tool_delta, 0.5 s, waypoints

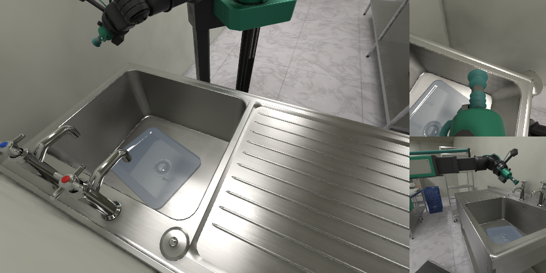R -343 270 578, -82 55 18, -2 -34 94, 40. Camera 763, -3 79 61, 100 4 0

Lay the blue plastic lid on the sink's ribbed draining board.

R369378550521453500500
